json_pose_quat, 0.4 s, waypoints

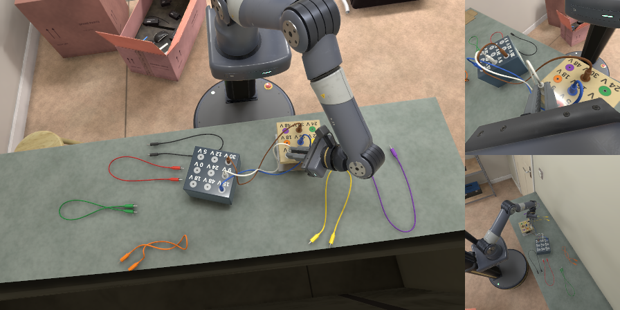R 497 120 128, -42 -64 -65, -83 55 0, 10. Base. Camera 811 -22 968, -36 -4 -93, 9 99 -8
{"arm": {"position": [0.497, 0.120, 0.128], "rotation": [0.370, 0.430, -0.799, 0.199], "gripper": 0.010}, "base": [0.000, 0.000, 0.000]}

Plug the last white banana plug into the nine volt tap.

{"arm": {"position": [0.497, 0.119, 0.124], "rotation": [0.369, 0.430, -0.799, 0.199], "gripper": 0.000}}
